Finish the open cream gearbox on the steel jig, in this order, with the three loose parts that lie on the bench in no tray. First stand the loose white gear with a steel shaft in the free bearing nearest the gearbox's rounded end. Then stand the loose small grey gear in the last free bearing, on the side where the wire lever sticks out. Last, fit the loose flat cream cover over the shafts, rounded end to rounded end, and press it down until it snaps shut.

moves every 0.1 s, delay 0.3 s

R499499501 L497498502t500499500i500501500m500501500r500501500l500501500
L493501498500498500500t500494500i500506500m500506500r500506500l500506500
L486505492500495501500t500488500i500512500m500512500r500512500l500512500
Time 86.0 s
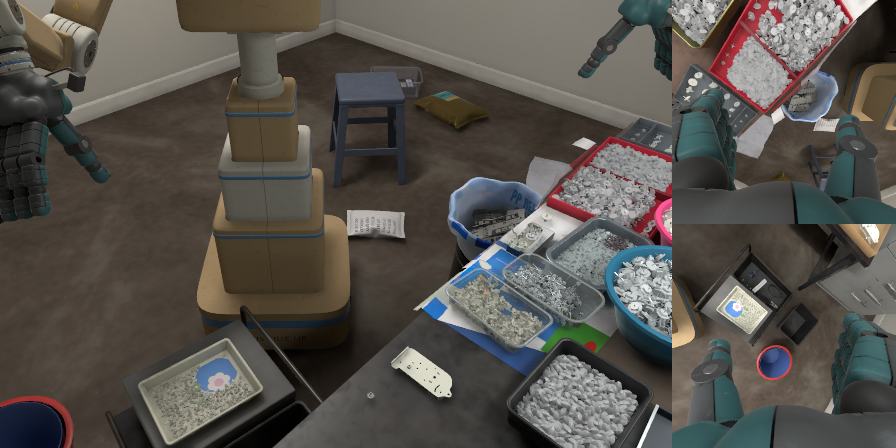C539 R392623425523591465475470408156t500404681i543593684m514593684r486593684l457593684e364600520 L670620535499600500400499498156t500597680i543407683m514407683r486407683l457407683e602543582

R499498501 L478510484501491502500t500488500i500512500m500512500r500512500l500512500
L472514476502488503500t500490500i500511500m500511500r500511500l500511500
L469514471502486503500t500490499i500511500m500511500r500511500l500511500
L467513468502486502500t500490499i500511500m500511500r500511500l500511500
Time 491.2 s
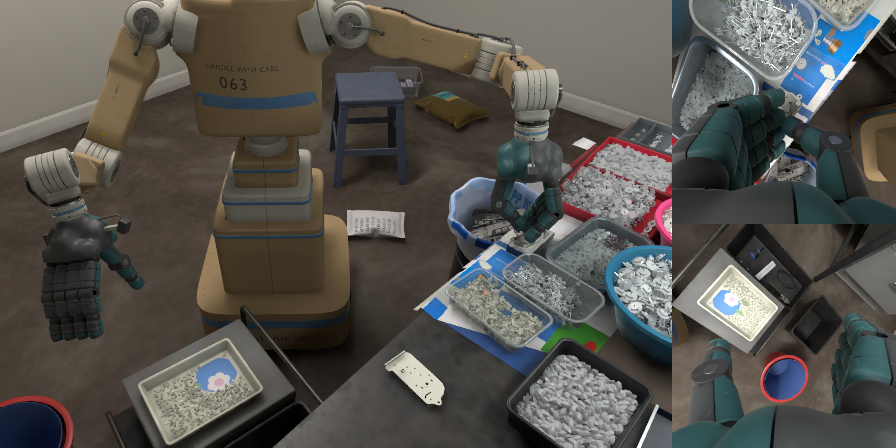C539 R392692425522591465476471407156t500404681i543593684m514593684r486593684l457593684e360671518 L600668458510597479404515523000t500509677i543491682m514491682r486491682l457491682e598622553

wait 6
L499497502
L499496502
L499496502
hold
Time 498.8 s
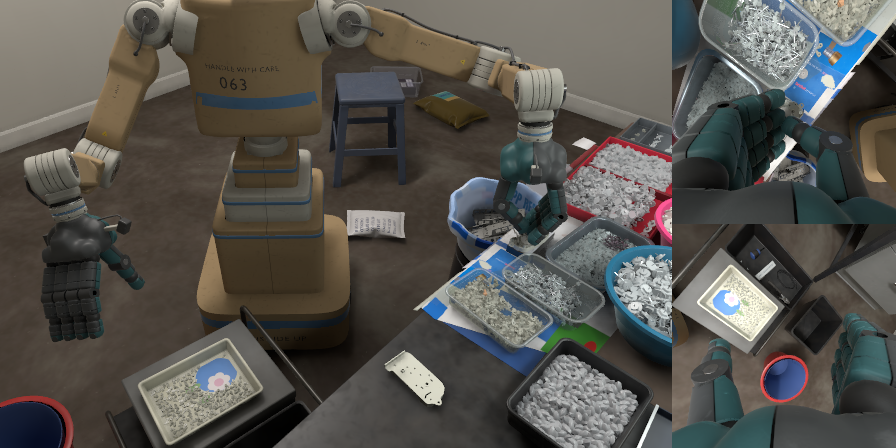C539 R392692425522591465476471407156t500404681i543593684m514593684r486593684l457593684e360671518 L600666454510597479404515523000t500509677i543491682m514491682r486491682l457491682e596625548

L507495506
L505496503
L501497502
hold
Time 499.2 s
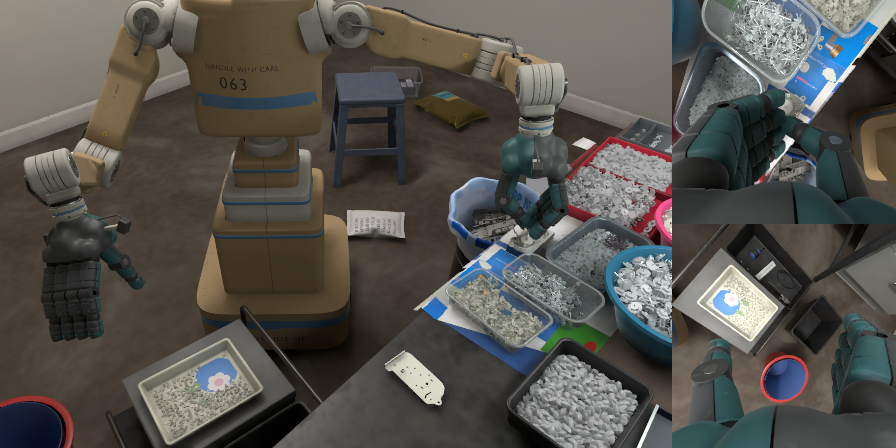C539 R392692425522591465476471407156t500404681i543593684m514593684r486593684l457593684e360671518 L601665457510597479404515523000t500509677i543491682m514491682r486491682l457491682e598621551

hold
hold
hold
hold
hold
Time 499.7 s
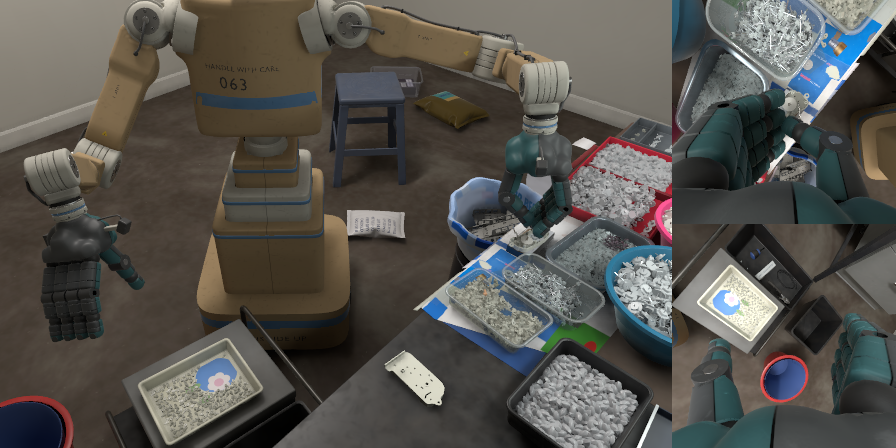C539 R392692425522591465476471407156t500404681i543593684m514593684r486593684l457593684e360671518 L603664457510597479404515523000t500509677i543491682m514491682r486491682l457491682e598620552

hold
L496499503
L493501503
L493502504
L494503504
L496502503
L498502502
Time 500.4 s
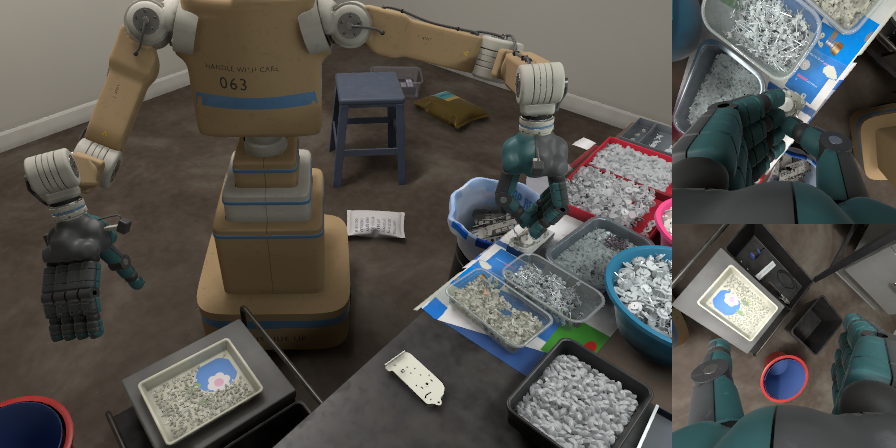C539 R392692425522591465476471407156t500404681i543593684m514593684r486593684l457593684e360671518 L601665457510597479404515523000t500509677i543491682m514491682r486491682l457491682e598620552

L499501502
L500500502
L500499501
L499499501
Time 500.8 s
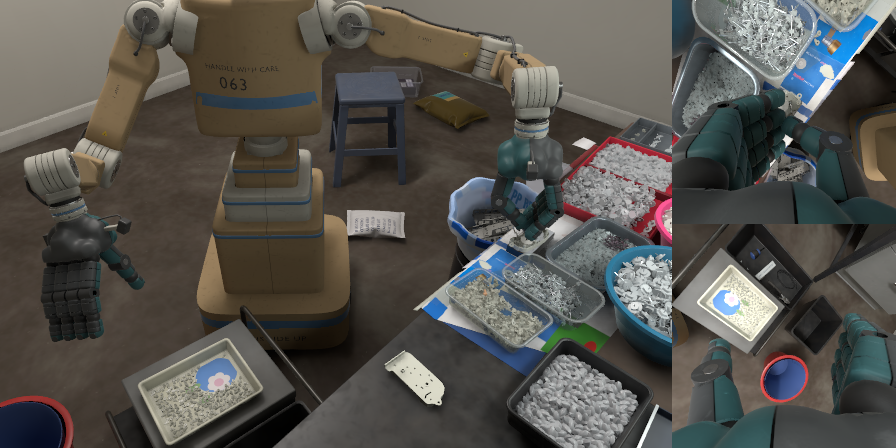C539 R392692425522591465476471407156t500404681i543593684m514593684r486593684l457593684e360671518 L600667458510597479404515523000t500509677i543491682m514491682r486491682l457491682e598621553

hold
hold
L500498502
hold
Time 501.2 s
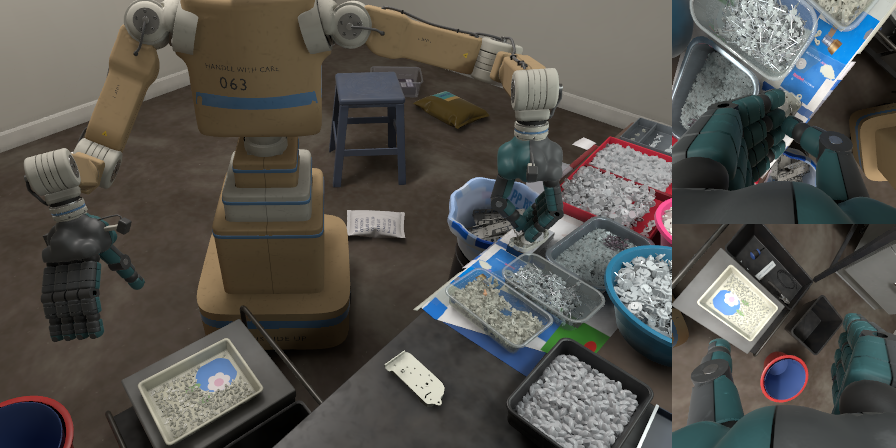C539 R392692425522591465476471407156t500404681i543593684m514593684r486593684l457593684e360671518 L600668458510597479404515523000t500509677i543491682m514491682r486491682l457491682e598622553

hold
hold
hold
hold
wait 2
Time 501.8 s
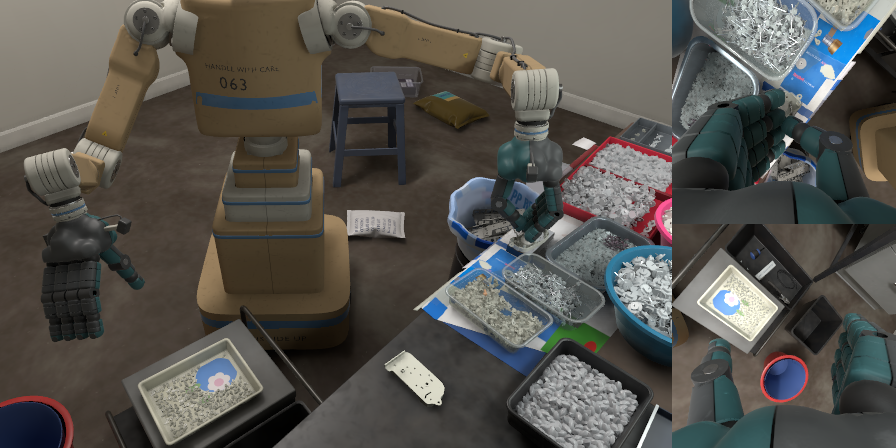C539 R392692425522591465476471407156t500404681i543593684m514593684r486593684l457593684e360671518 L600668458510597479404515523000t500509677i543491682m514491682r486491682l457491682e598622553

hold
hold
hold
hold
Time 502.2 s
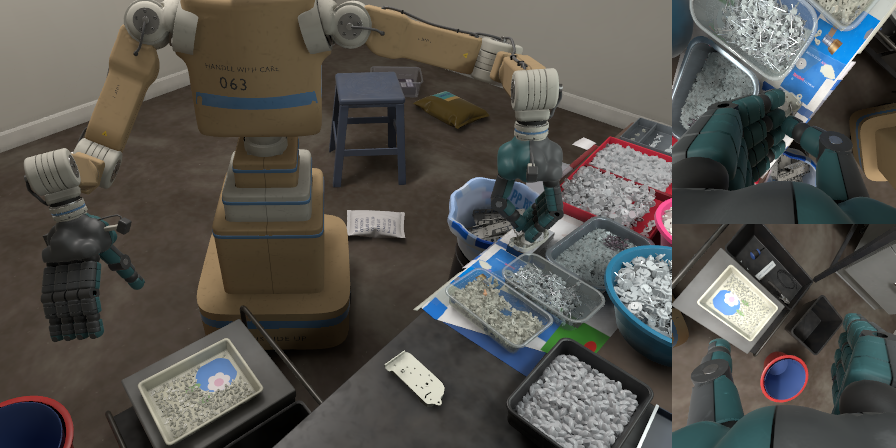C539 R392692425522591465476471407156t500404681i543593684m514593684r486593684l457593684e360671518 L600668458510597479404515523000t500509677i543491682m514491682r486491682l457491682e598622553

hold
hold
L499499502
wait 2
L500498502
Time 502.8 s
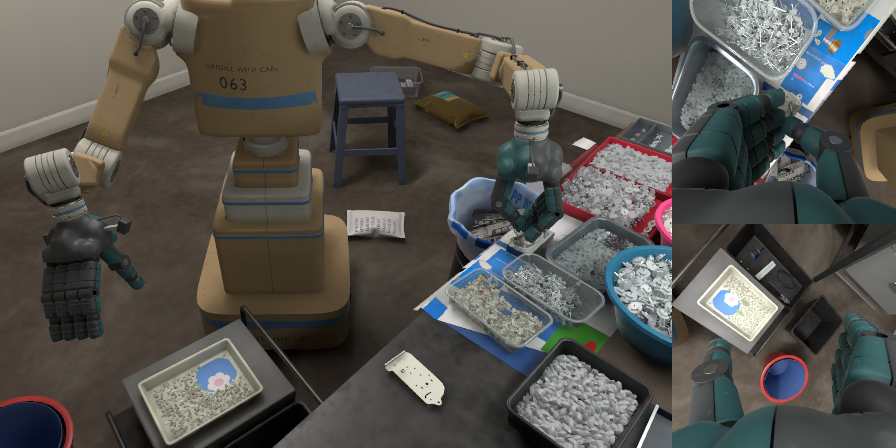C539 R392692425522591465476471407156t500404681i543593684m514593684r486593684l457593684e360671518 L600668458510597479404515523000t500509677i543491682m514491682r486491682l457491682e598622553

hold
hold
hold
hold
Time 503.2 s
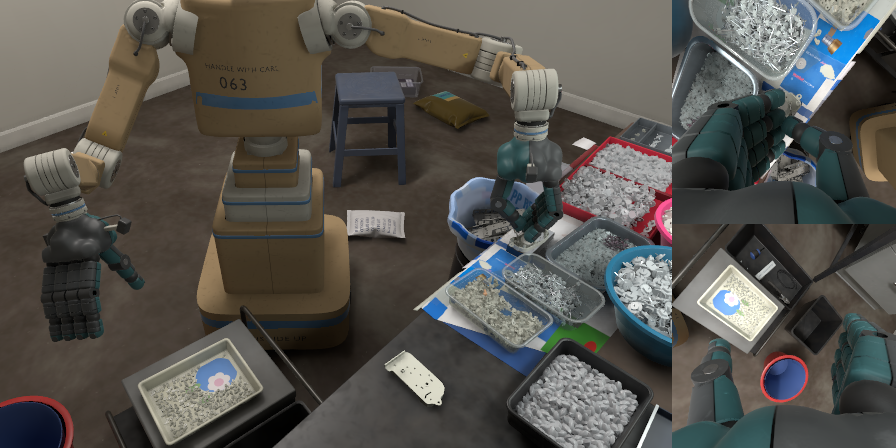C539 R392692425522591465476471407156t500404681i543593684m514593684r486593684l457593684e360671518 L600668458510597479404515523000t500509677i543491682m514491682r486491682l457491682e598622553

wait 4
L499499502
hold
hold
hold
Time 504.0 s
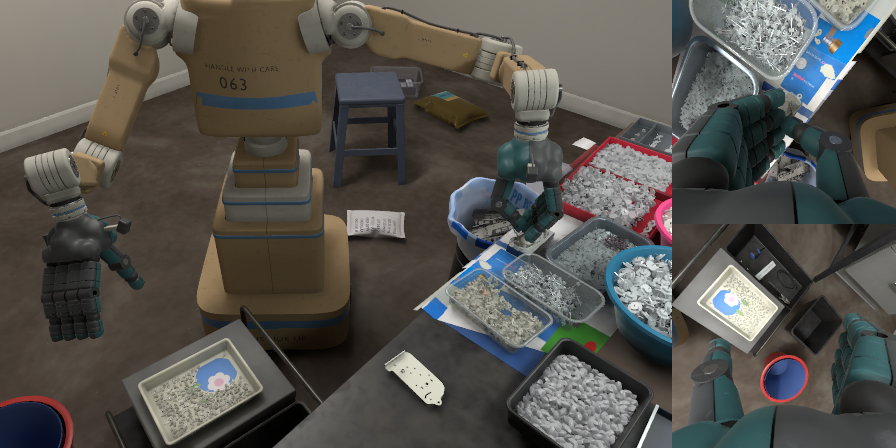C539 R392692425522591465476471407156t500404681i543593684m514593684r486593684l457593684e360671518 L600668458510597479404515523000t500509677i543491682m514491682r486491682l457491682e598622553

hold
hold
hold
hold
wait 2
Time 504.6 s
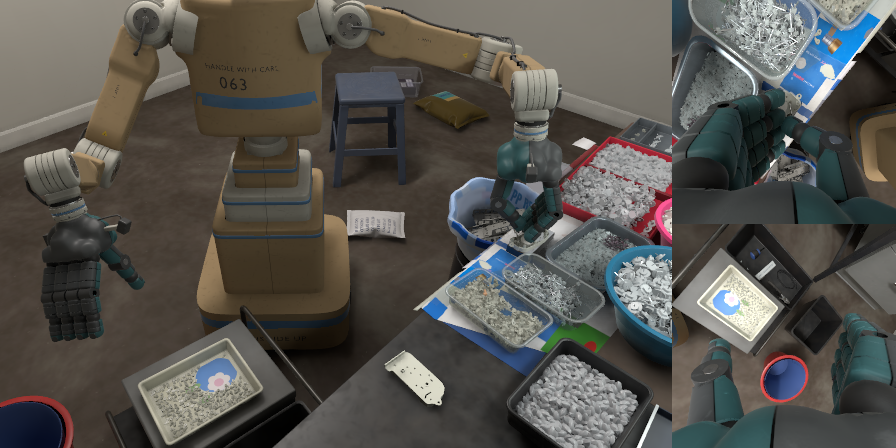C539 R392692425522591465476471407156t500404681i543593684m514593684r486593684l457593684e360671518 L600668458510597479404515523000t500509677i543491682m514491682r486491682l457491682e598622553

L500497502
L500496502
L500495501
L499494501499498500500
L499493502499497500500
L500492502500495500500
L500492502500494500500
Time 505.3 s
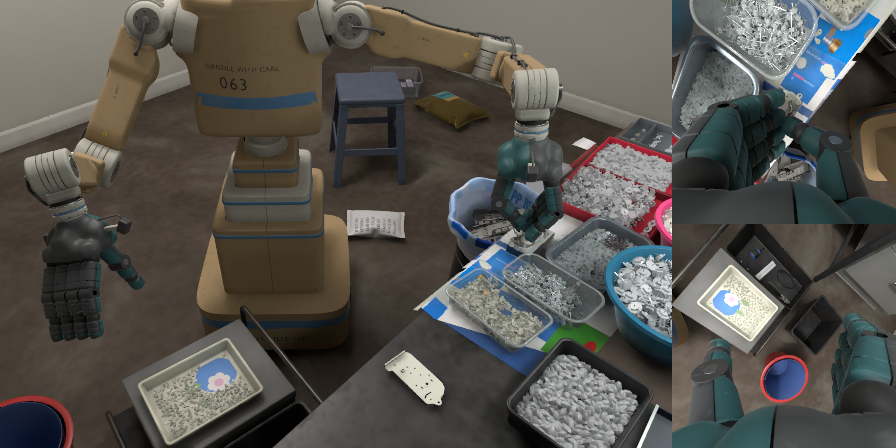C539 R392692425522591465476471407156t500404681i543593684m514593684r486593684l457593684e360671518 L600667458510597479404515523000t500509677i543491682m514491682r486491682l457491682e598621553

L499493501500493500500
L499493502500493499500
L500493502500492499500
L500493502500491500500
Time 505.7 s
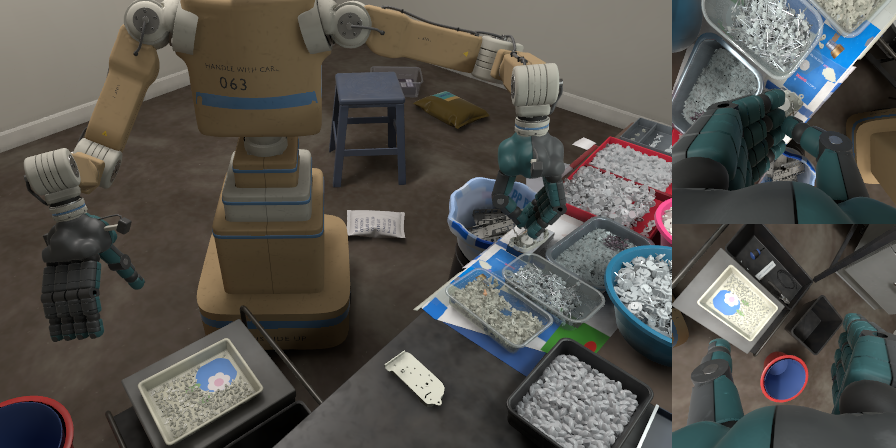C539 R392692425522591465476471407156t500404681i543593684m514593684r486593684l457593684e360671518 L600665458511597479402514516000t500509677i543491682m514491682r486491682l457491682e598621552

L500493501500491500500
L500494502500492500500
L499495501499494500500
L499496502500495500500
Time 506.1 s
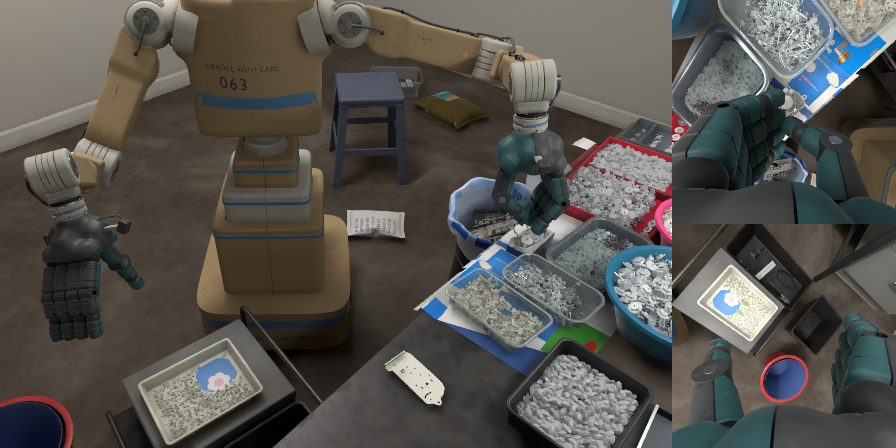C539 R392692425522591465476471407156t500404681i543593684m514593684r486593684l457593684e360671518 L600663458514597481401515504000t500509677i543491682m514491682r486491682l457491682e598621550

L500496502500497500500
L500497502500498500500
L500497502
hold
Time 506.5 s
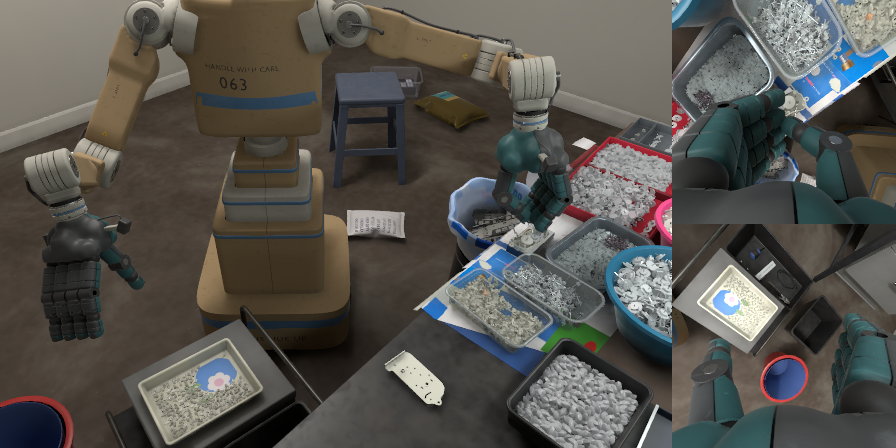C539 R392692425522591465476471407156t500404681i543593684m514593684r486593684l457593684e360671518 L600662458515597483401515494000t500509677i543491682m514491682r486491682l457491682e597622549

hold
hold
hold
hold
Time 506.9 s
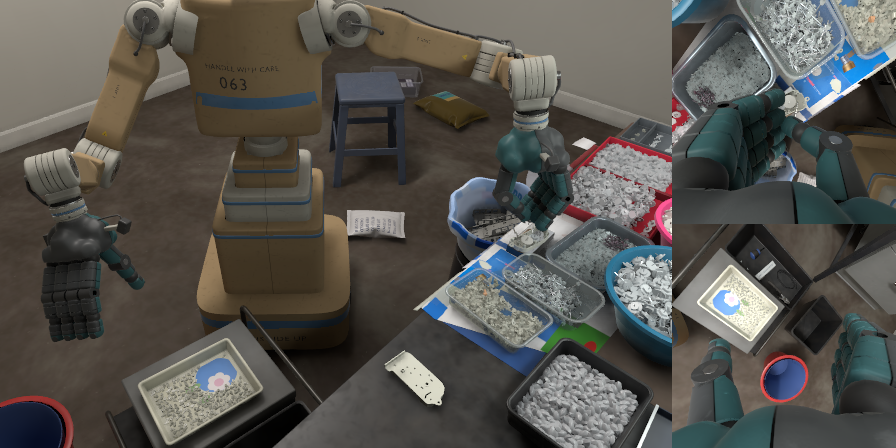C539 R392692425522591465476471407156t500404681i543593684m514593684r486593684l457593684e360671518 L600661458516597483401514492000t500509677i543491682m514491682r486491682l457491682e597622548

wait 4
L499499502500502500500
L499499502500504500500
L499500502499505499500
L499501501499506499500
L499502502500508500500
L499502501500509501500
L500502501500509500500
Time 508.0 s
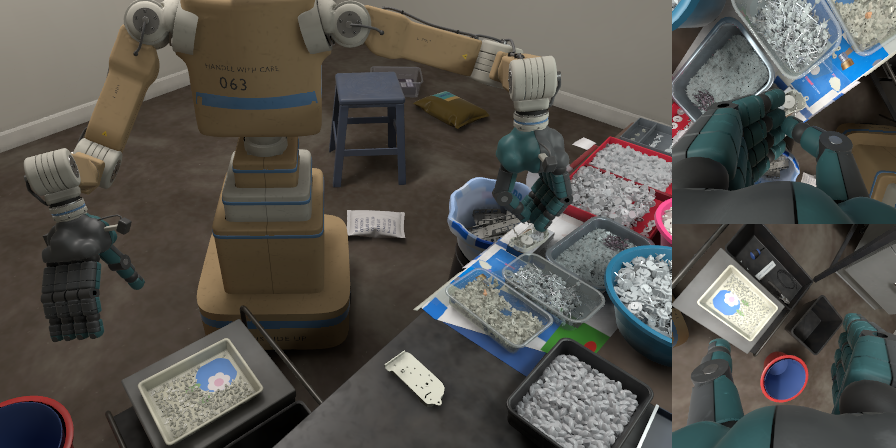C539 R392692425522591465476471407156t500404681i543593684m514593684r486593684l457593684e360671518 L600662458515597482401515497000t500509677i543491682m514491682r486491682l457491682e597621549

L500503502500509500500
L499503502500509500500
L499503502500508500500
L499502502499506500500
